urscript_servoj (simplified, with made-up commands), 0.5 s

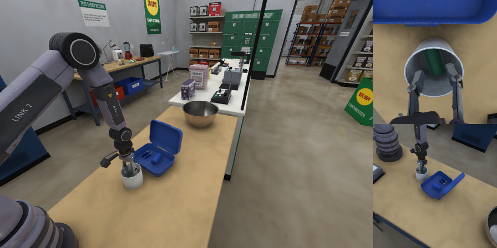R joints 5 50 124 -2 6 -10, 350 -29 71, 0 0 -100, 13 -99 0, 36. Camera 59 -458 590, 75 40 -52, 47 -88 0
servoj([0.0811, 0.8780, 2.1701, -0.0339, 0.0979, -0.1770])
rq_move(155)

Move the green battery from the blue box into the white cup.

servoj([0.0802, 0.6434, 2.1960, -0.0113, 0.3065, -0.2073])
rq_move(44)
